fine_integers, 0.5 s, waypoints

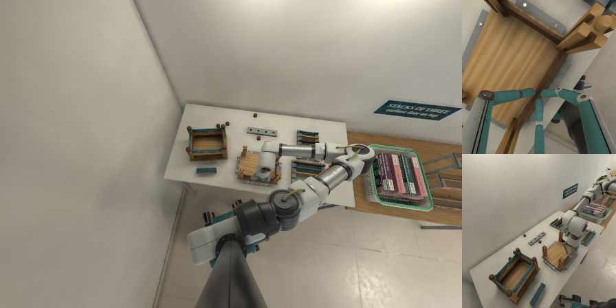R 244 -287 73, 2 -3 -100, -89 46 -3, 12, tips 0 -15 198, 8 6 199, -9 6 198. Base. Camera 32 -30 1134, 36 -13 -92, -34 -94 0
24365,-28697,7296,16295,-26851,628,1168,0,-1527,19806,827,633,19858,-910,623,19813,0,0,0

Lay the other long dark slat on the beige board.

23941,-33244,17901,16276,-26829,534,2139,0,-1699,19956,1527,910,19906,-1410,823,19913,0,-16,3
